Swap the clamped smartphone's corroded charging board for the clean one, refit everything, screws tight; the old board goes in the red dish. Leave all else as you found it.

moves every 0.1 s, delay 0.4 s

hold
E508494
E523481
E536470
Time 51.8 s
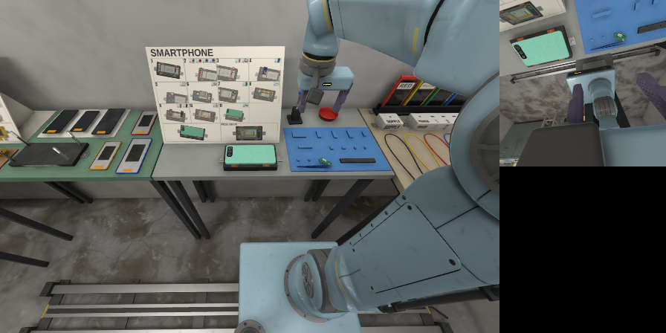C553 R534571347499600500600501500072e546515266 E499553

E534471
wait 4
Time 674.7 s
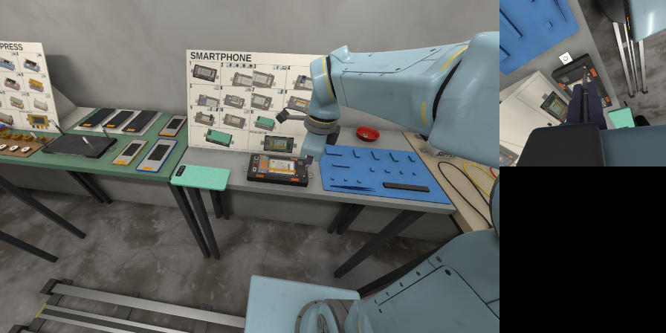C545 R539584339500600499477500403007e549518259 E508546

R499500500499452500500
R498500500499452500500
R498500499500451500500
R499500498500451500500
R500500498500451500500
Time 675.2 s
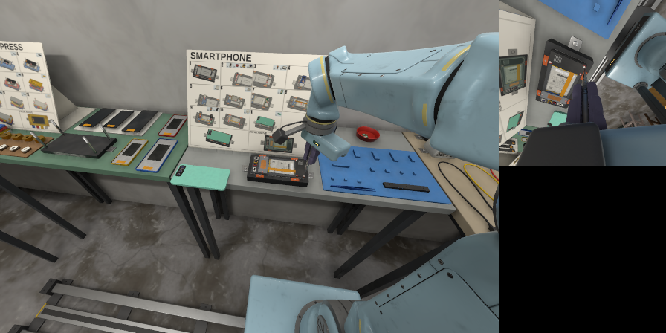C545 R539584338500600501557500418007e549518259 E508546

R500500499500452500500
R500499498500452500500
R501500498500452500500
R501500499500452500500
R501500499500451500500
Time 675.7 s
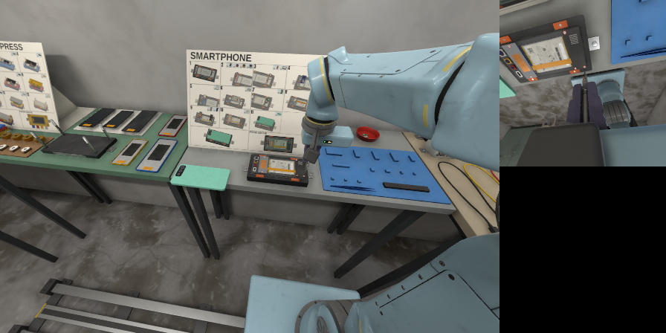C545 R538584338500600500600500506007e550518258 E508546

R501500499500452500500
R501500499500452500500
R501500499500452500500
R502500500499451500500
R503500500499452501500
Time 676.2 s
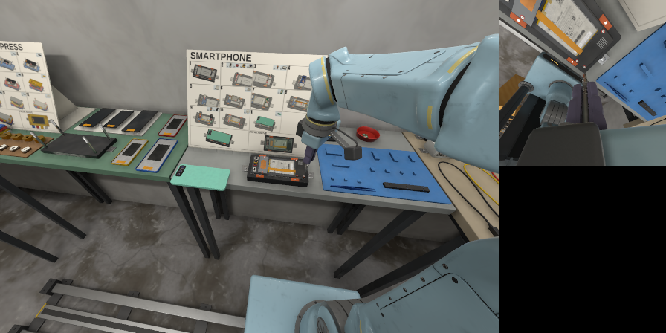C545 R539584337500600500556500583007e550518258 E508546

R501501500500470501500
R500503500500494500500
R500504500500509500500
R500505500500516500500
R499505500500528499500
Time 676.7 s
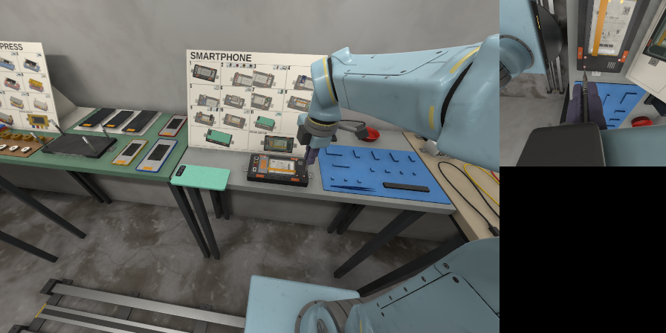C545 R539584337499600500477500597007e550518258 E508546

R498505500500540499500
R499505500500547500500
R499505501500550500500
R499505501499550500500
R499505501500549500500
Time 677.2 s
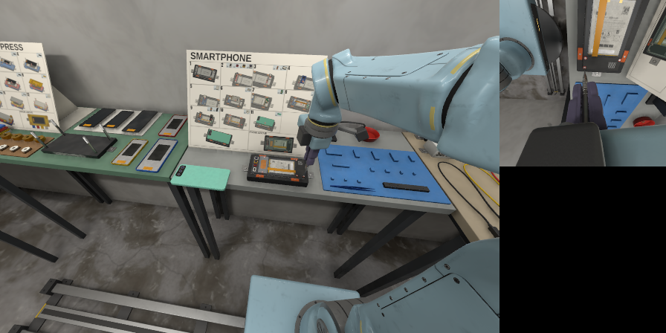C545 R539585337499600500502500600007e550518258 E508546

R499505501500549500500
R500505502499550500500
R500505502499550500500
R500505502499549499500
R500505501500550499500
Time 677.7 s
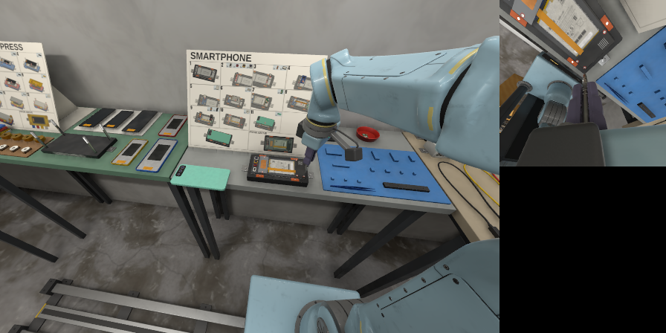C545 R538585337499600501575500566007e550518258 E508546

R501505501500550500500
R501505501500549501500
R501505502499549501500
R501505502499550500500
R501505501499550500500
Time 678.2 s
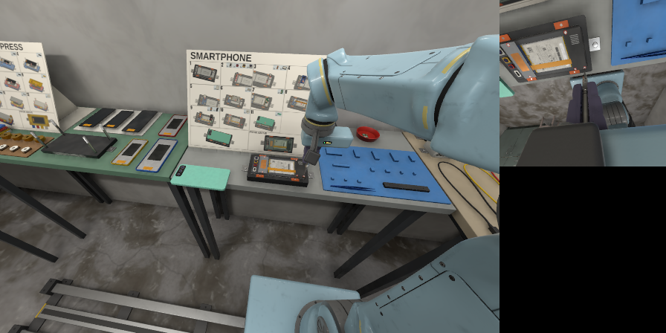C545 R538585338501600502596500471007e549518258 E508546

R502505501500550500500
R502505500500549500500
R502505500500549500500
R502505500500549500500
R501505499500549500500
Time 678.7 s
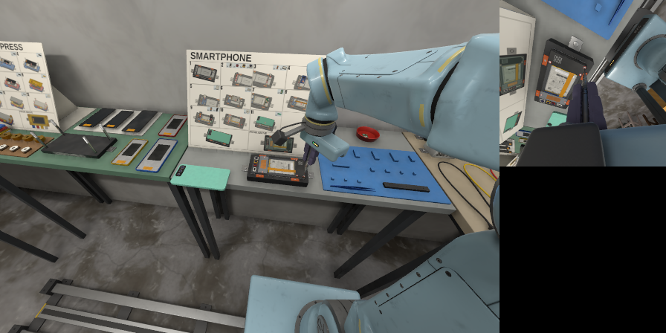C545 R539585339501600500542500409007e549518260 E508546

R501505499500550500500
R501505499500550500500
R501505499500549500500
R501502499500535500500
R501497499501516501500
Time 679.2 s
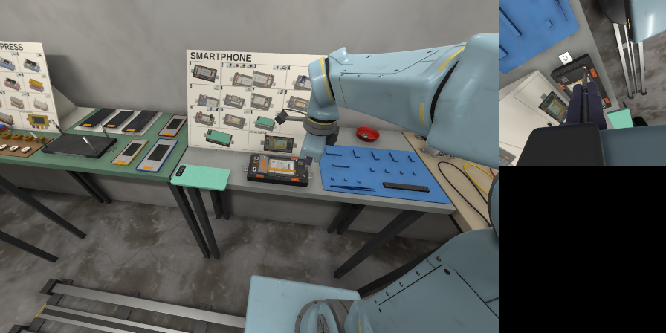C545 R539585339501600500446500416007e549518260 E508546

R500495499
hold
hold
hold
R499501502499479499500
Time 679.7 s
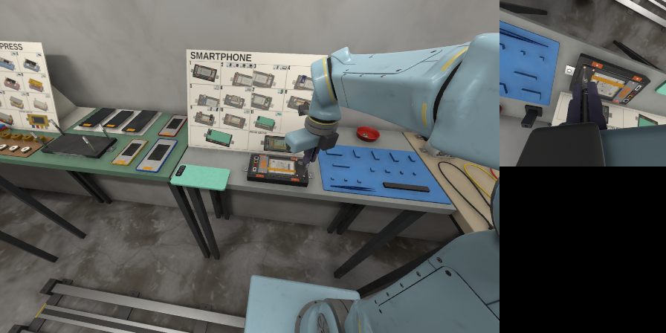C545 R540584338500600500408500461007e549518258 E508546

R499503502499459499500
R500503501499452500500
R499501500500452500500
R498500501500451500500
R498500501499451500500
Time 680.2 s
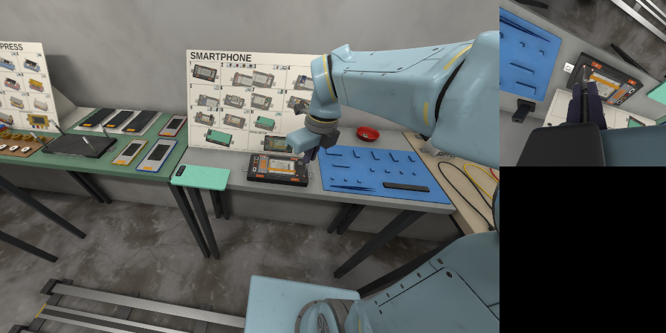C545 R540584338501600499424500435007e549518259 E508546

R499500501499452500500
R499500500499452500500
R499500499500451500500
R498500499500451500500
R498500499500451500500
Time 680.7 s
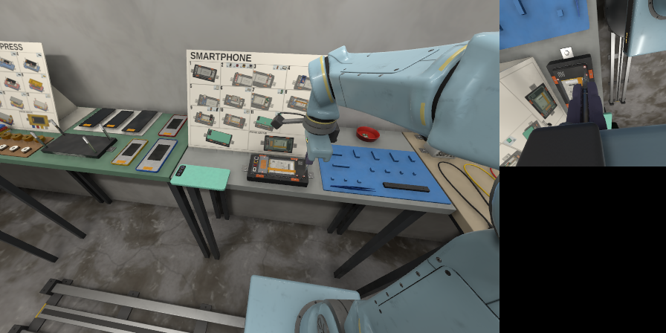C545 R539584339501600500497500400007e549518260 E508546

R499500500499451500500
R499500499499451500500
R499500498500452500500
R499500498500451500500
R500500498500451500500
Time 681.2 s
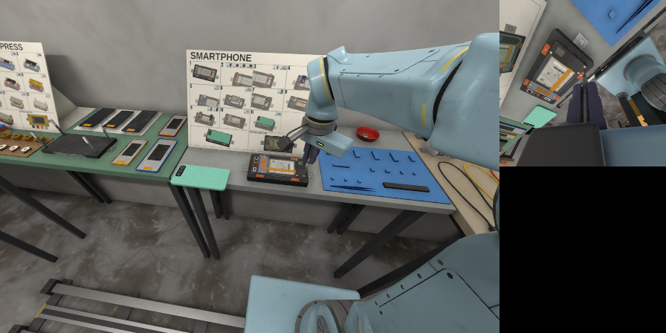C545 R538584338501600500584500445007e549518259 E508546

R501500499500452500500
R501499498500452500500
R501500499500451500500
R501500499500452500500
R501500499499452500500
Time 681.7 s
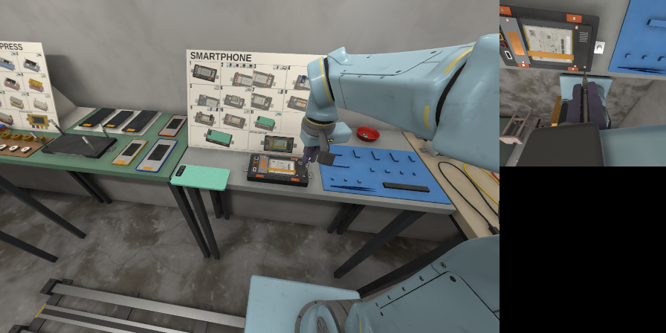C545 R538584338500600501594500533007e550518258 E508546

R501500499499452500500
R502500499500451501500
R502500500500451501500
R502500500500451500500
R502500500500451500500
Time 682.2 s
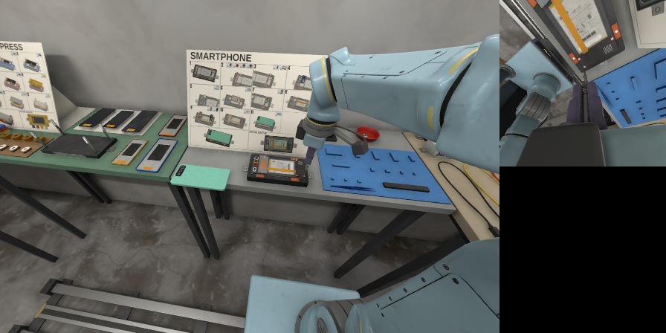C545 R539584337500600500530500595007e550518258 E508546

R501501500500467500500
R500503500500492500500
R500504501499509500500
R500504500500516500500
R499505500500526500500
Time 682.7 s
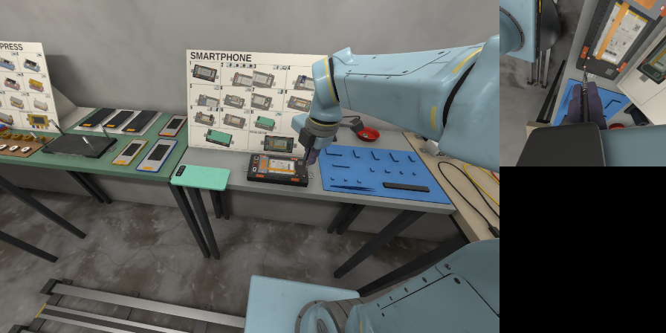C545 R540584337499600500449500586007e550518258 E508546

R499505500500539500500
R499505500500547500500
R498505500500549499500
R498505501500550499500
R498505501500549500500
